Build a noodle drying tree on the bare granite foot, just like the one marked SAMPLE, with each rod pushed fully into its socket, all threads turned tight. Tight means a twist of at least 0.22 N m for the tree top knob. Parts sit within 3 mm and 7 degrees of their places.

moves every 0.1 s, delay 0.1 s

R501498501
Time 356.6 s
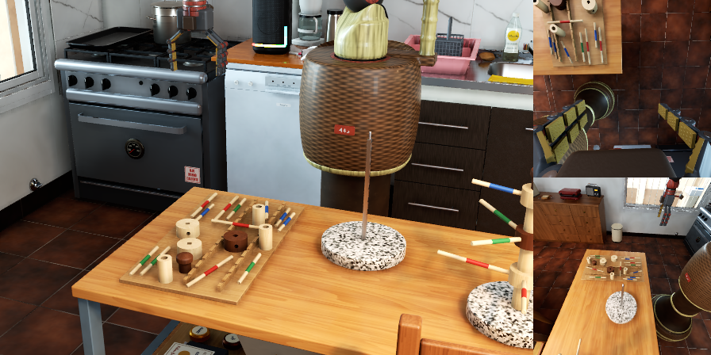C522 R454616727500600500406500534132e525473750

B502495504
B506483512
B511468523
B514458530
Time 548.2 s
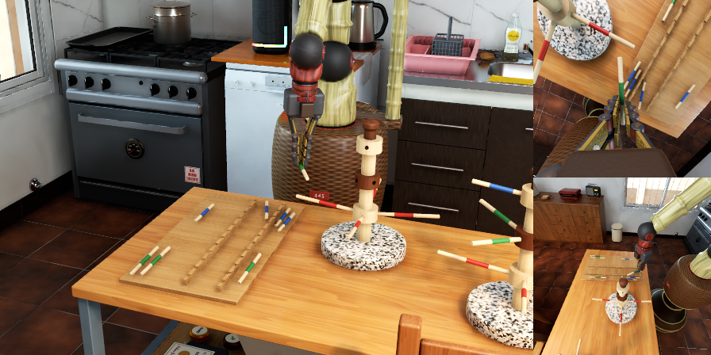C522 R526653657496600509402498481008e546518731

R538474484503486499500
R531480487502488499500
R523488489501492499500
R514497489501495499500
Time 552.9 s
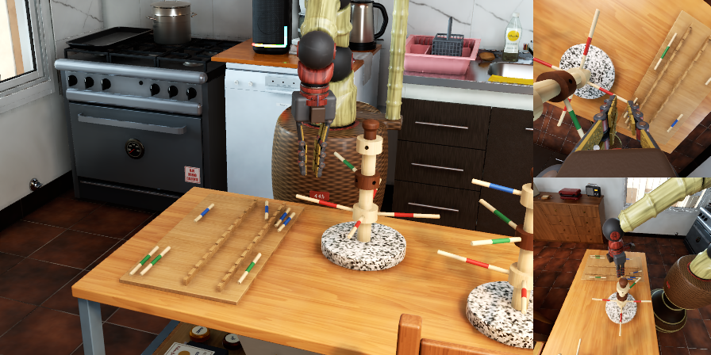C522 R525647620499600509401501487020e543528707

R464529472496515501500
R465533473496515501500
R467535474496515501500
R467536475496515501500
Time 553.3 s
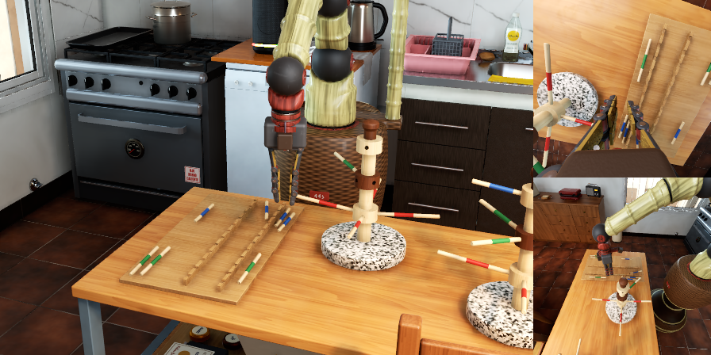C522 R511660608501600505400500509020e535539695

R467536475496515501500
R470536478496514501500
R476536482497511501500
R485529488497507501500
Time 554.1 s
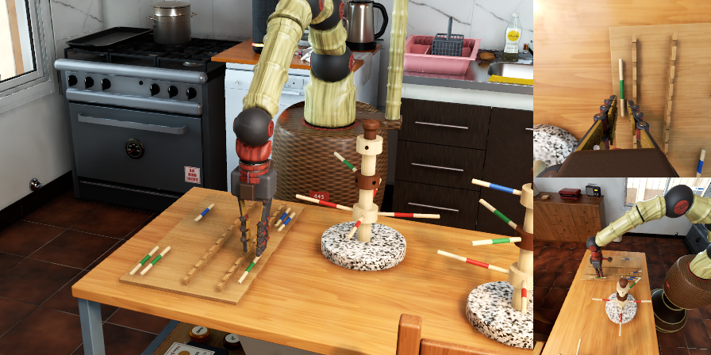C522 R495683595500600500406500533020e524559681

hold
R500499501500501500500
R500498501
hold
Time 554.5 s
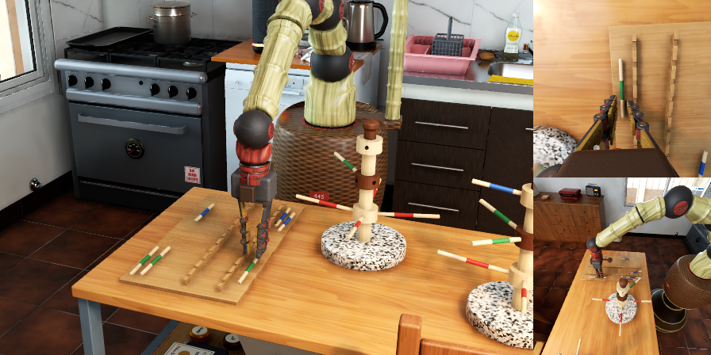C522 R495684595500600500406500534020e524559681

R500500501
R501503501
R501506501
R501508501
R500509501
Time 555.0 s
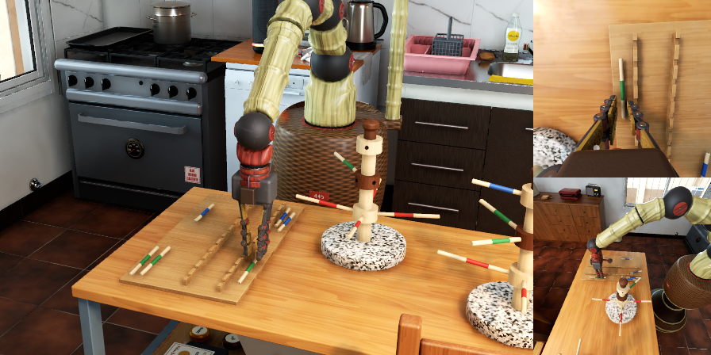C522 R495685595500600500406500534020e524560680

R500509501
R500508501
R500507501
R500505501
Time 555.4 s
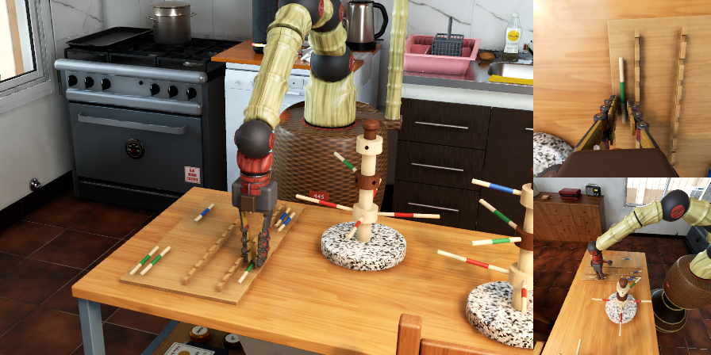C522 R495690595500600500406500534020e524563679

hold
R500501502500500500497
R500501502500500500480
hold
hold
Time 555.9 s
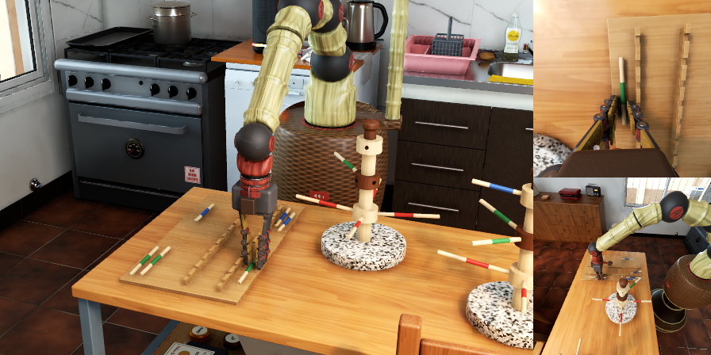C522 R495691595500600500406500534020e524564679

hold
hold
R499500502
hold
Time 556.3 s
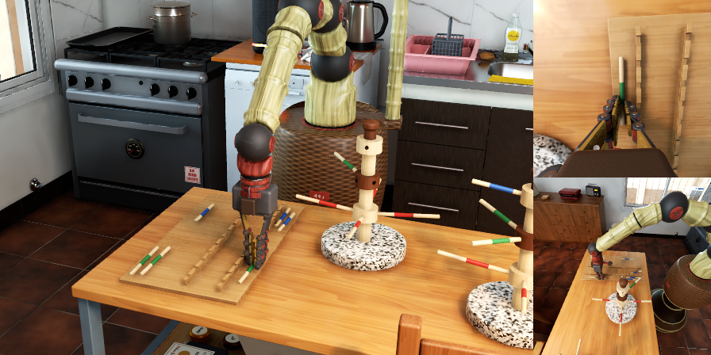C522 R495691595500600500406500534009e524564679

hold
R499498502
R500493502
R501484501
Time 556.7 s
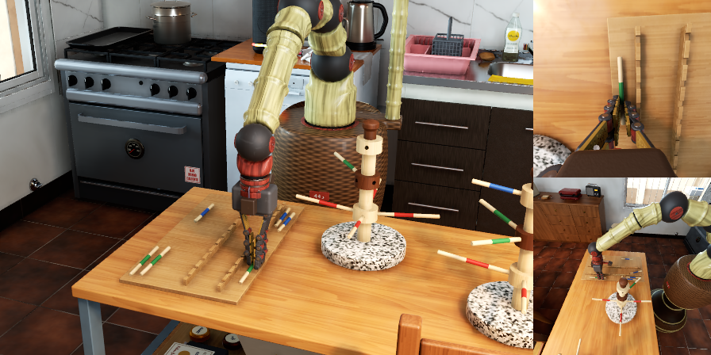C522 R495691595500600500406500534008e524564679

R505470500500501500500
R512460499500502500500
R528459497501504500500
R542465496502507499500
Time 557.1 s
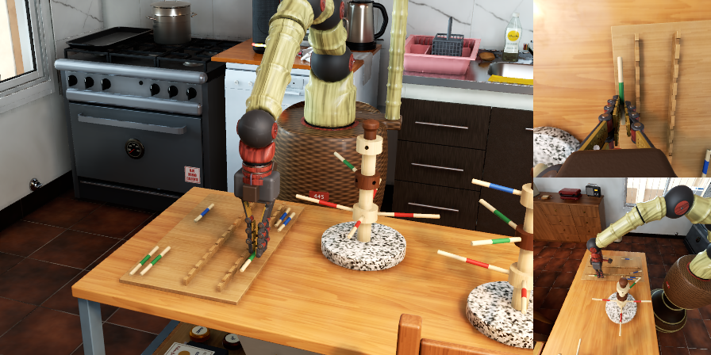C522 R496684595500600499406500535008e526557682

R549470494502508499500
R550470493501508499500
R550470494501508499500
R550469494501509498500
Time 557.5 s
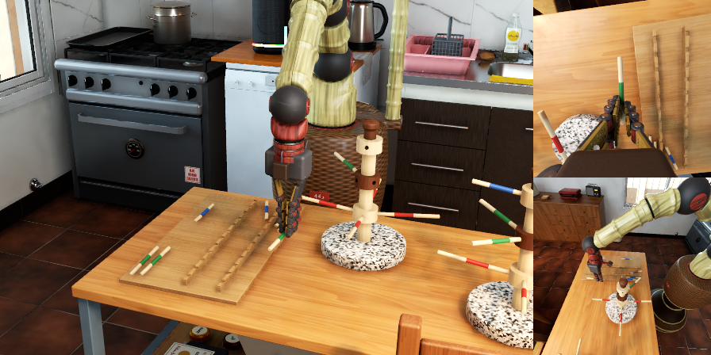C522 R516668592500600501411500545008e536551683

R549469494501509498500
R549469494502508498500
R548470494502508498500
R548470494501509498500
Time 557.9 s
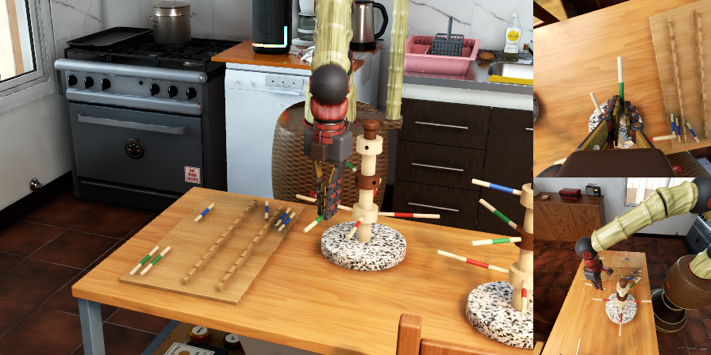C522 R537656589502600503417500556008e545547684

R548471495501509499500
R549469495501508499500
R550469496501508498500
R550471498501509498500
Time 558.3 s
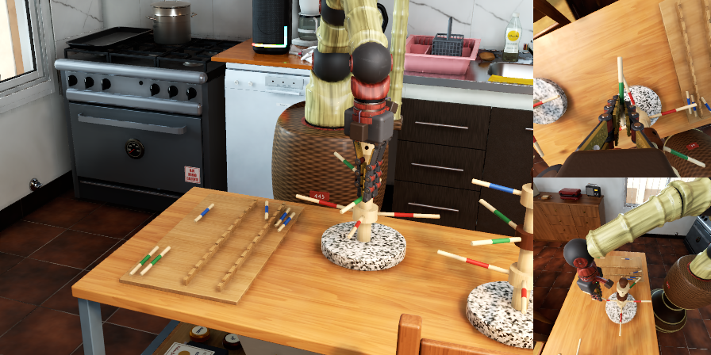C522 R557644586503600504424500565008e554545684

R549473507501510498500
R547477517501511498500
R541485531501511498500
R534493543502511498500
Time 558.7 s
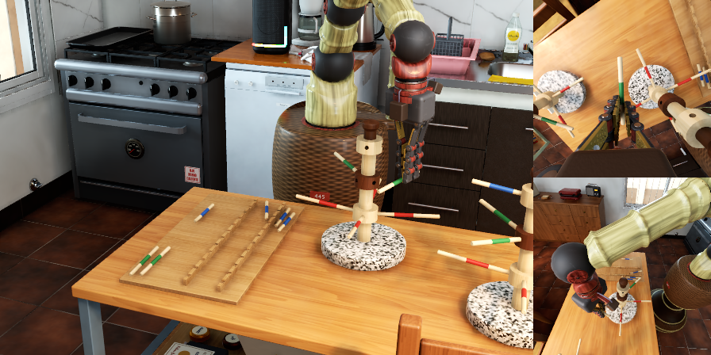C522 R578634587506600505434500575008e562542687

R523501551502511498500
R515507554501510498500
R509511556501509498500
R507512555502508498500
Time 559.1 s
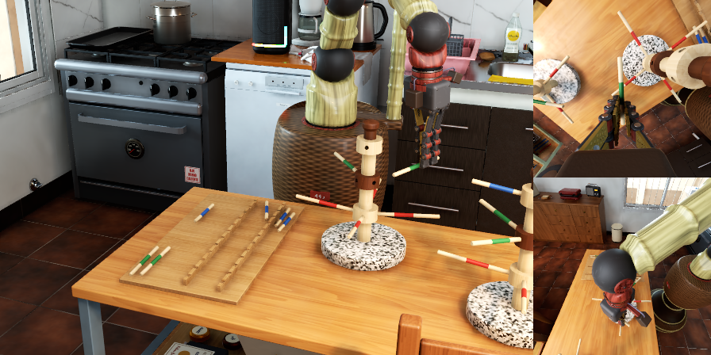C522 R589634604508600505446500584008e565531701

R506510550502507498500
R505510542502506499500
R499509526501504499500
R493510512
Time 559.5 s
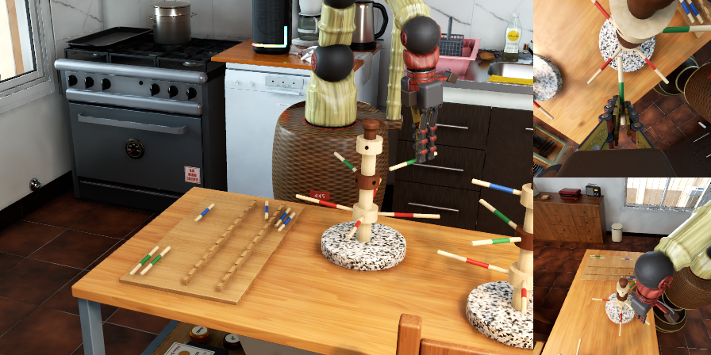C522 R593639627512599505456500590008e565524715

R490508502
R491505498
R494502499
R496500500
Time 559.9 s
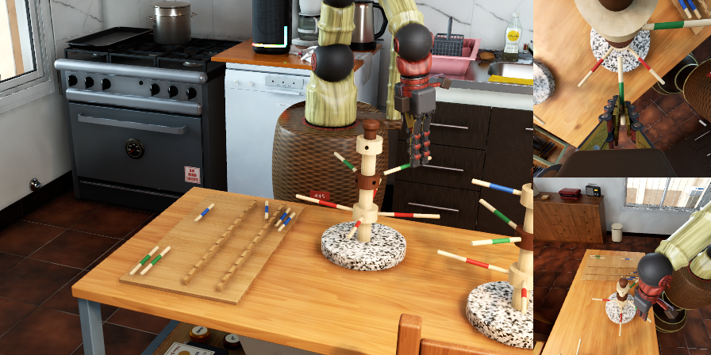C522 R590644629512599506458500591008e563524715

hold
hold
hold
R497499500500501500500
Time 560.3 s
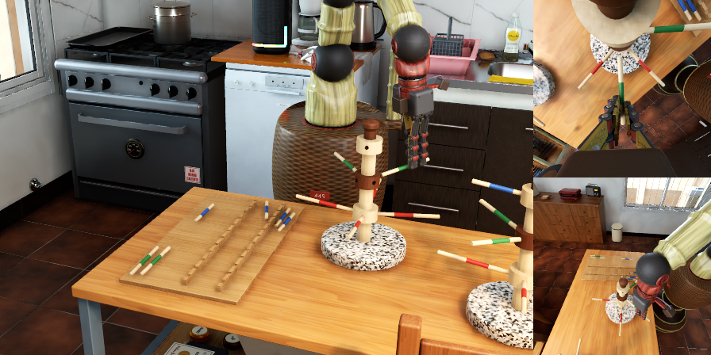C522 R589644629512599506458500591008e563524715

R494500499
R492500498
R492500498
R491499498
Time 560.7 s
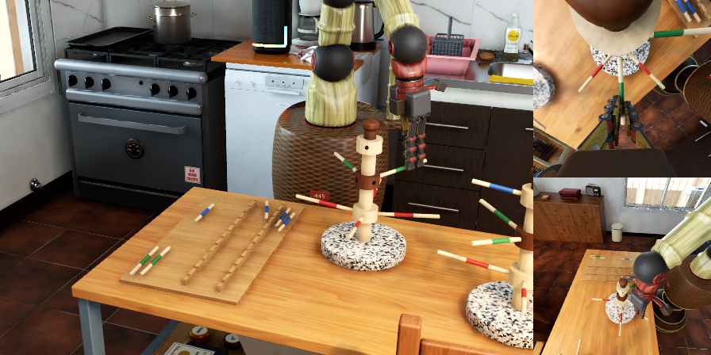C522 R587645628512599506458500591008e563524714

R490499497
R488500496
R490500497
R494499499
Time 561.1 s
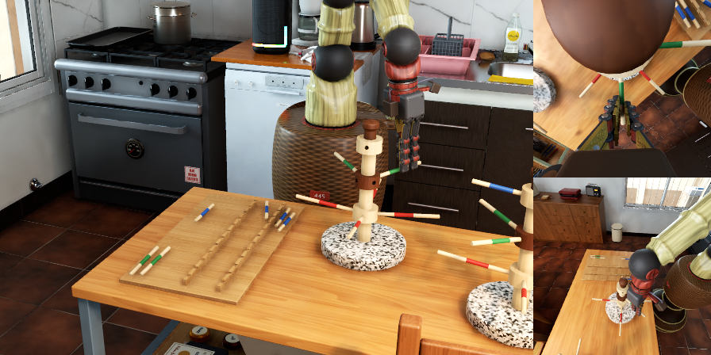C522 R583645626512599506458500591008e561525713

hold
hold
R497498501500500501512
hold
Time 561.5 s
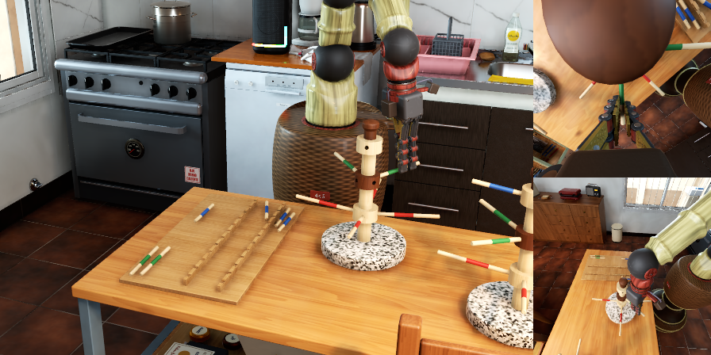C522 R583645626513599506458500591008e561525713

hold
hold
hold
R499498501
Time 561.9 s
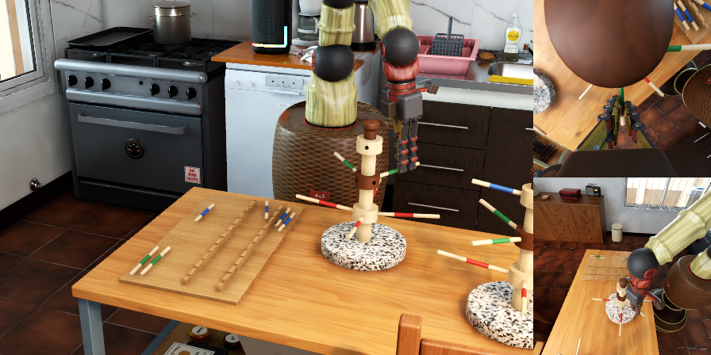C522 R582645626512599506458499591013e561525713

hold
hold
R500495501
R500488501
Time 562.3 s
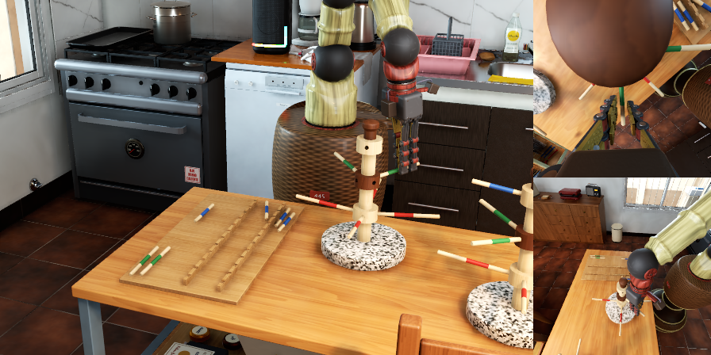C522 R582645626512599506458499591020e561525713

R496479505
R488471513499498500500
R476470522499496500500
R465475530500494501500
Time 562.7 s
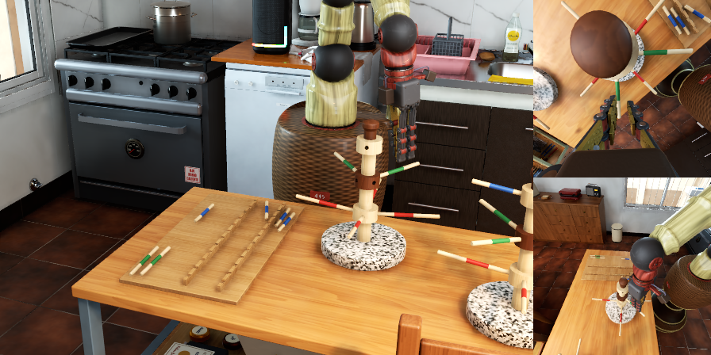C522 R580637629511599505457500590020e560522717

R457481535500493501500
R455484536500492501500
R452487533500492501500
R449490528500492502500
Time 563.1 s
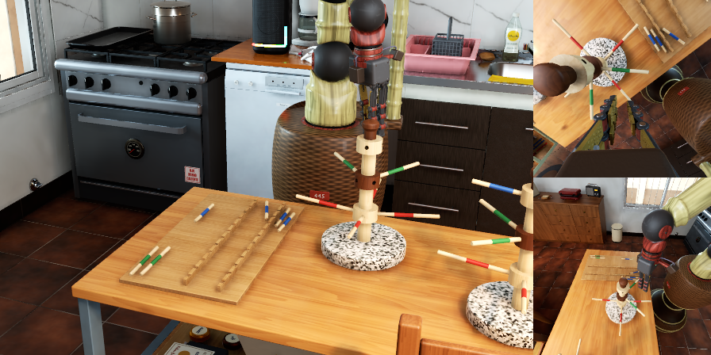C522 R565630641511599505449501586020e554516732

R446496520500491502500
R444503511500491502500
R443511500500491502500
R445517490500491502500
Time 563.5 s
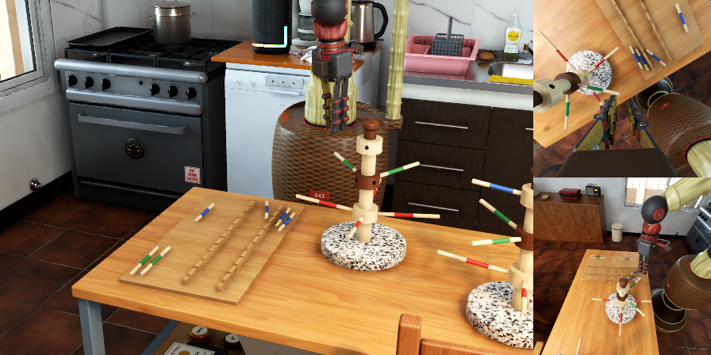C522 R544628649509600505439501579020e550514739

R448521483500492502500
R450523479499492502500
R451523478499493502500
R451523478498493502500
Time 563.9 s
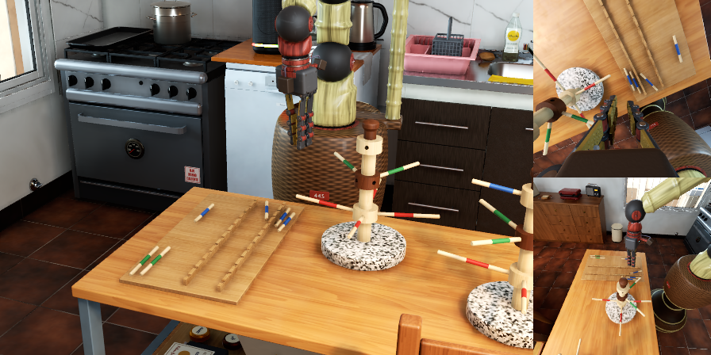C522 R519638642507600505429501570020e542518729

R451524477498492502500
R451525477498492502500
R451525476498493502500
R452524476498493502500
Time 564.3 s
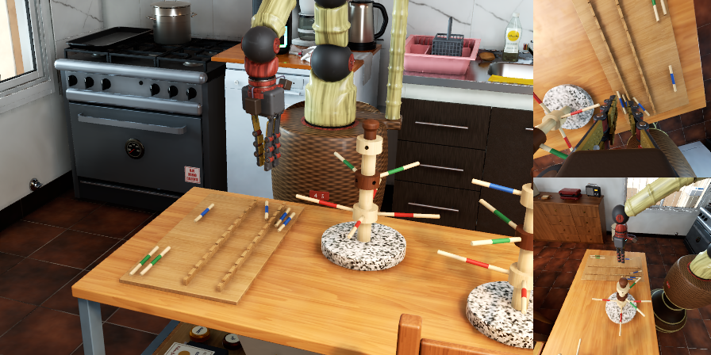C522 R499648633505600504422501562020e533525716

R452524477498493502500
R452524477498492502500
R452524477498492502500
R452524477498493502500
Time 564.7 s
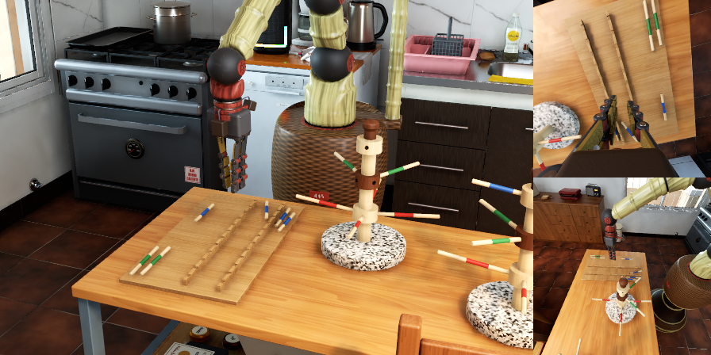C522 R479658623503600503416501554020e522536704

R452525477498493502500
R453524476498493502500
R453524476498492502497
R453524477498492502500
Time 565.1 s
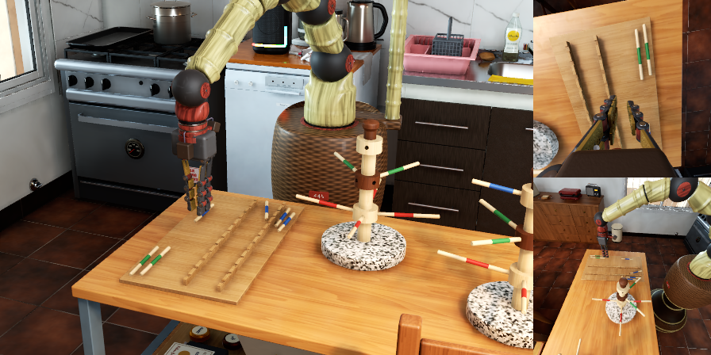C522 R459668613502600502411500545020e510550694

R456526479498493501500
R463528482498495501500
R475525487498496502500
R490518494
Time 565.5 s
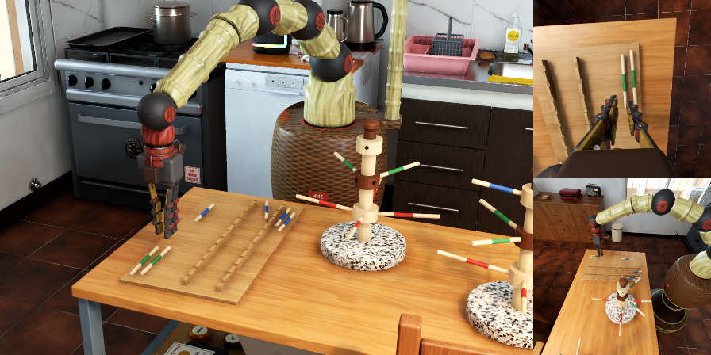C522 R443677606501600501407501538017e498567686

R499510499
R502506501
R501504500
R501502500500500500500
